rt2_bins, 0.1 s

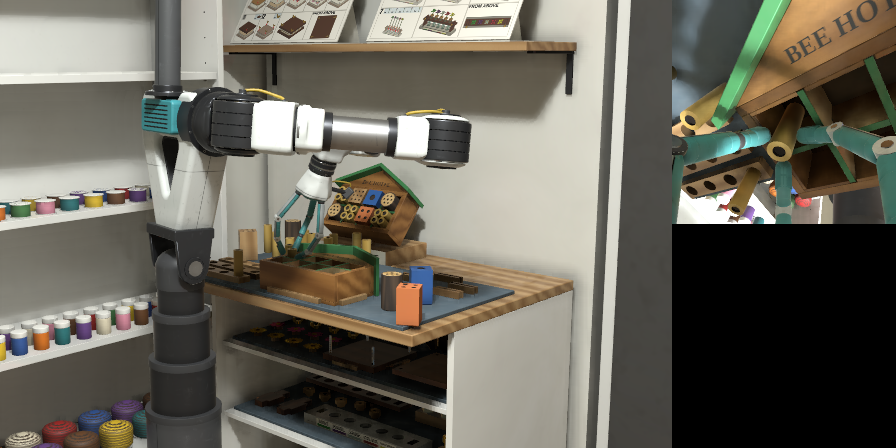R 301 17 926, -17 32 -93, -77 -63 -8, 27, tips 0 -21 199, 17 10 199, -17 10 200. Base. Camera -899 -1743 1370, 59 79 -18, 80 -60 0

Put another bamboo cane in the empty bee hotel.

0 128 129 138 126 128 130 216 128 128 128 128 128 128 128 128 128 128 128 128
